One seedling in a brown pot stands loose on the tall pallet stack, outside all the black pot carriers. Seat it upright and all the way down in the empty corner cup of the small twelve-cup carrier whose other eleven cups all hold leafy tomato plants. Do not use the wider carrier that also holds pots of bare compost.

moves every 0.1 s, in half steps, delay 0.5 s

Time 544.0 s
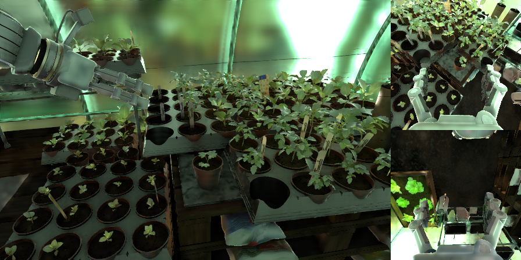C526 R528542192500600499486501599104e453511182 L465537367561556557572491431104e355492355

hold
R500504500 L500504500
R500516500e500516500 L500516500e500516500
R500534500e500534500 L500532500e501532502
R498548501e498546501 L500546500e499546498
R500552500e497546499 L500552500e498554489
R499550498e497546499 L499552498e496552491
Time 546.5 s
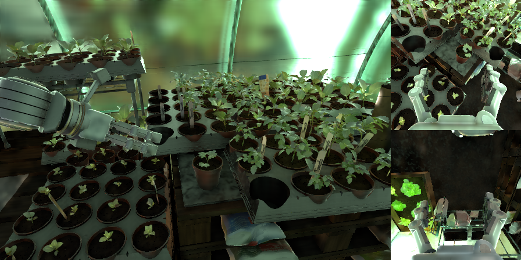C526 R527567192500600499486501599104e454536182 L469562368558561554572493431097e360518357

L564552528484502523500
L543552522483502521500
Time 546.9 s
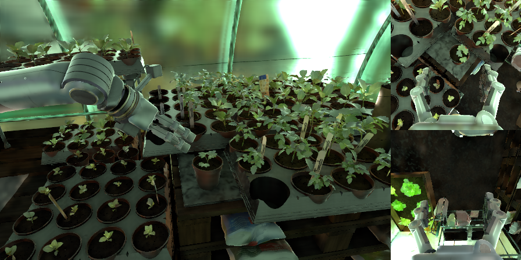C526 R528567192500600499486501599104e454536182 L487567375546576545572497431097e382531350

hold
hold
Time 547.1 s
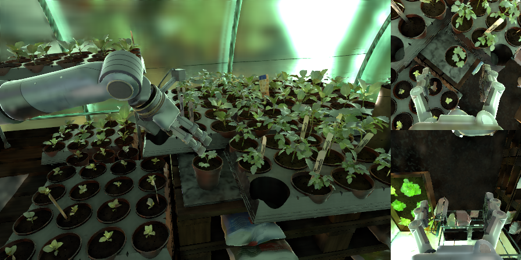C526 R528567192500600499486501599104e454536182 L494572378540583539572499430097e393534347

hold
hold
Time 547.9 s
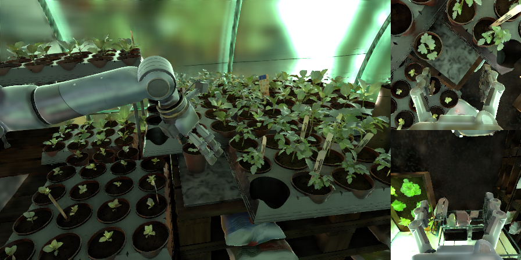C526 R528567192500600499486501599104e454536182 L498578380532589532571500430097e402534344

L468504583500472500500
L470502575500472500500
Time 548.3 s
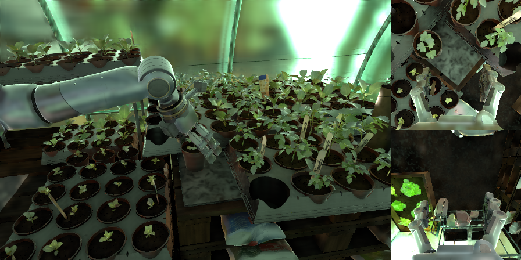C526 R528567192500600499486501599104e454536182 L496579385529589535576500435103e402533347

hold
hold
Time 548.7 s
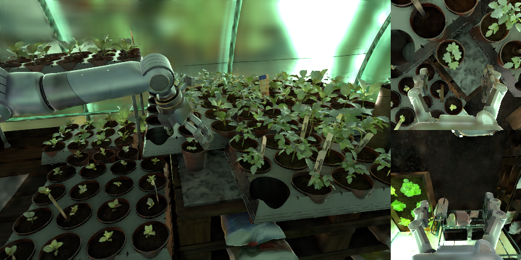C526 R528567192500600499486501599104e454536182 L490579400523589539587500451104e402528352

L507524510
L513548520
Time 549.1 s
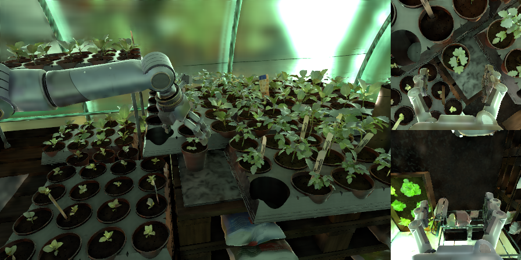C526 R528567192500600499486501599104e454536182 L489579402521589540588500453104e402528352

L512546521
L507532514
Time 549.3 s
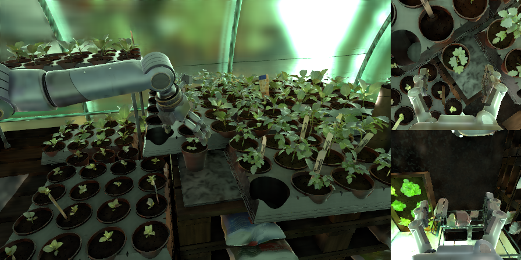C526 R528567192500600499486501599104e454536182 L490580403521589540588500453104e403528352

L504518509
L503510505
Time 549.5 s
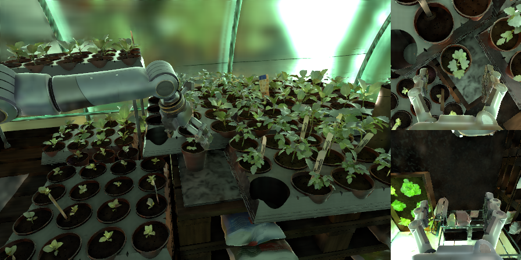C526 R528567192500600499486501599104e454536182 L491587405521589539588500453104e407529350

hold
hold
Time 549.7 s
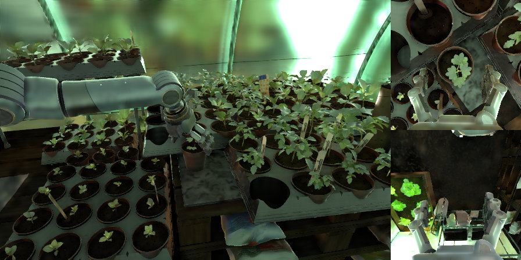C526 R528567192500600499486501599104e454536182 L493593408521590539589500453104e411529348

hold
L497500499502500499473
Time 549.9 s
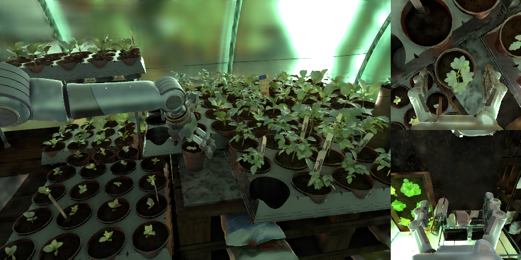C526 R528567192500600499486501599104e454536182 L493595409521589539588500453104e413529347

hold
L500498500500500500500
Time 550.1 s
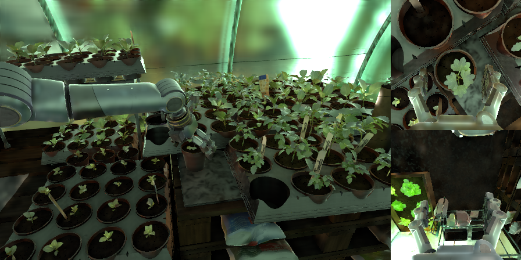C526 R528567192500600499486501599104e454536182 L494595409521589540588500453104e414529347

L500498500
hold
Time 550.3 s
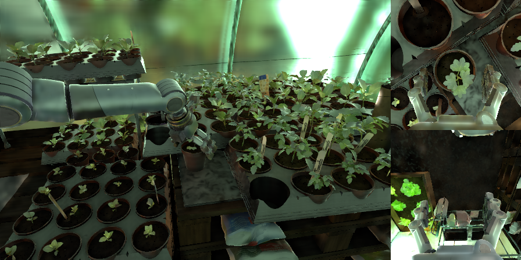C526 R528567192500600499486501599104e454536182 L494595409521589540588500453104e414529347

hold
L500498500500500500494
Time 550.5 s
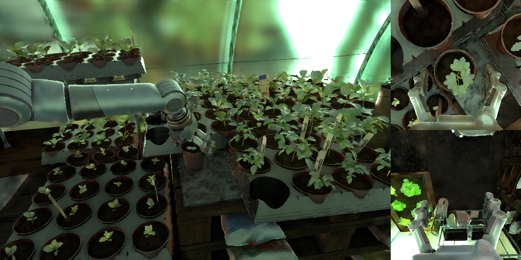C526 R528567192500600499486501599104e454536182 L493596409522589540588500453094e413529347

hold
hold
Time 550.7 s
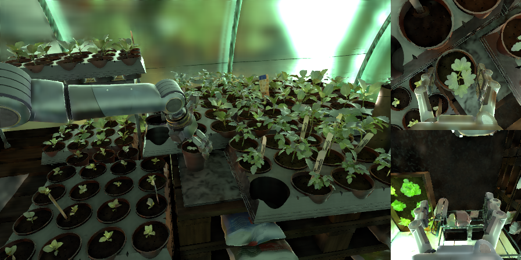C526 R528567192500600499486501599104e454536182 L493595409521589540588500453081e413529347

hold
hold
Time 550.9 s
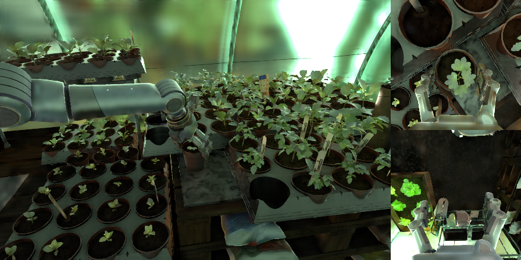C526 R528567192500600499486501599104e454536182 L493595409522589540588500453081e413529347

hold
hold
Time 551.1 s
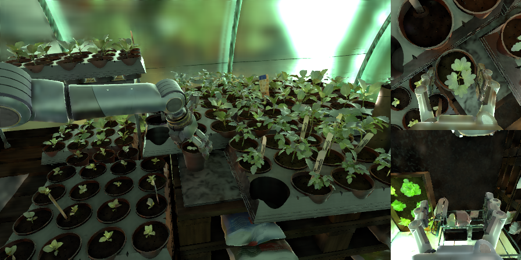C526 R528567192500600499486501599104e454536182 L493595409521589540588500453081e413529347

L499498498
hold
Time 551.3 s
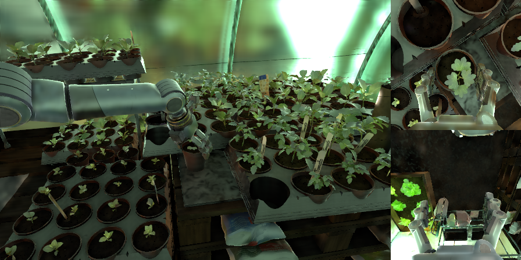C526 R528567192500600499486501599104e454536182 L493595409521589540588500453081e413529347

hold
hold
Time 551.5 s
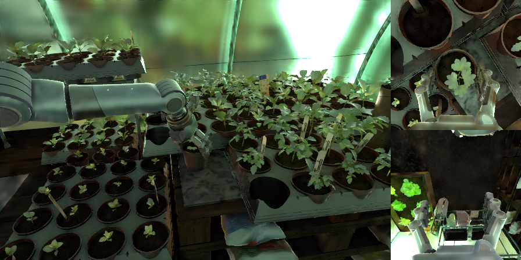C526 R528567192500600499486501599104e454536182 L493595409521589540588500453081e413529347

L500480500
L497460499
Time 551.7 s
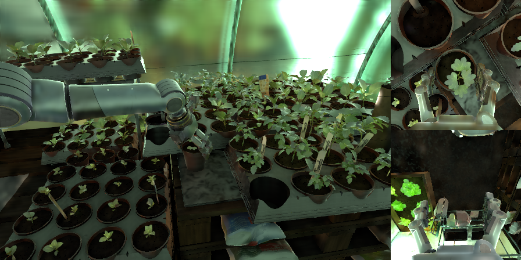C526 R528567192500600499486501599104e454536182 L493595409521589540588500453081e413529347

L498440501
L498428497500502500500
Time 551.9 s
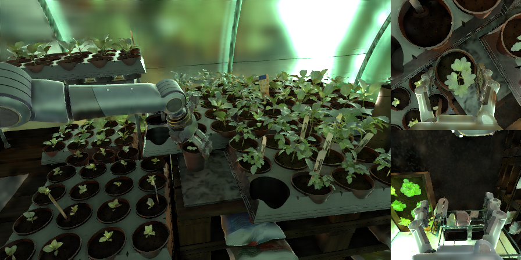C526 R528567192500600499486501599104e454536182 L493595409521589540588500453081e413529347

L505414485500504500500
L511412466500506500500
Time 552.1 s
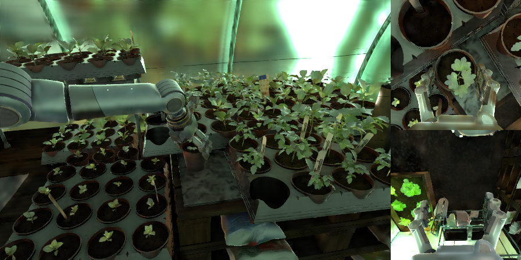C526 R528567192500600499486501599104e454536182 L493594409521589540588500453081e413529347

L521434438500506500500
L531460415501506502500
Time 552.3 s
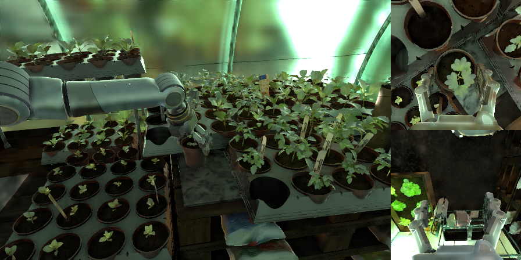C526 R528567192500600499486501599104e454536182 L493589409522589540588500453081e411528349

L538484401501506502500
L541494399500506500500
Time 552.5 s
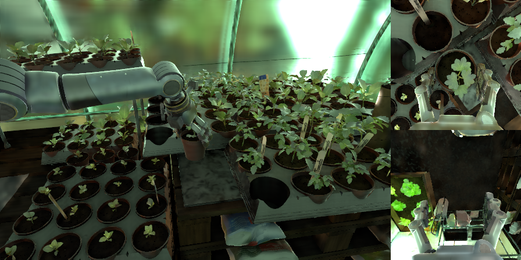C526 R528567192500600499486501599104e454536182 L494580408522589540588500452081e409527352

L544498399497506499500
L549496403497506499500
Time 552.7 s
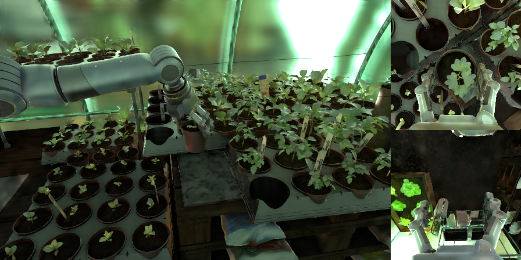C526 R528567192500600499486501599104e454536182 L496573402523589539587499450081e408527352

L562498412500506500500
L572500419500506500500
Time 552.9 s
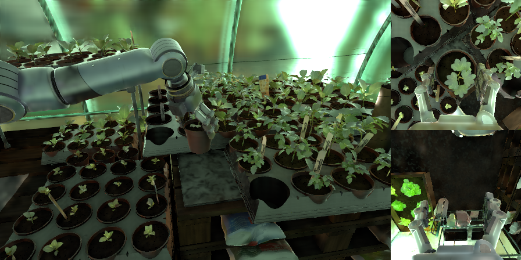C526 R528567192500600499486501599104e454536182 L500571392524589539586500448081e411530347

L582500432500506500500
L587500443501506497500
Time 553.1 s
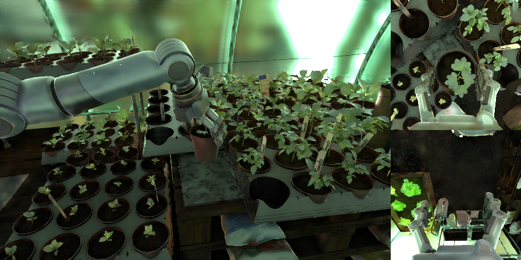C526 R528567192500600499486501599104e454536182 L504571382524589538584500446081e414534341

L585500458501508497500
L576498469
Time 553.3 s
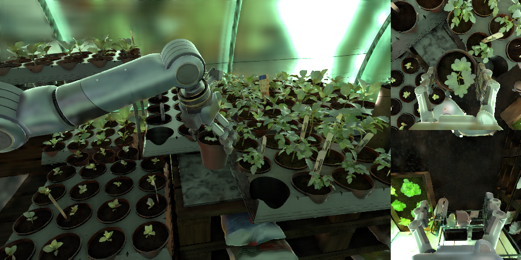C526 R528567192500600499486501599104e454536182 L510571373525589538583500445081e420536333

L562498481500506500500
L544498488
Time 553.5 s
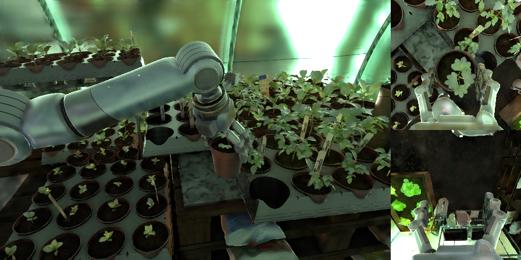C526 R528567192500600499486501599104e454536182 L519572366525589537582500443081e428535326

L524498496
hold
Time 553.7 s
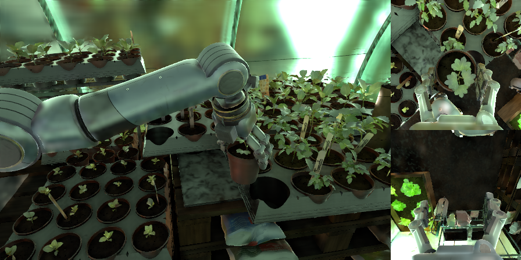C526 R528567192500600499486501599104e454536182 L528572361526589537581500441081e436532321

L498498501
hold
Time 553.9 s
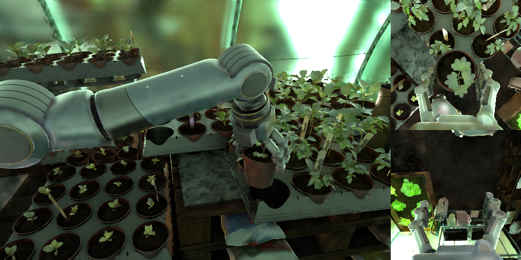C526 R528567192500600499486501599104e454536182 L535572359527589536580500440081e443528318

hold
hold
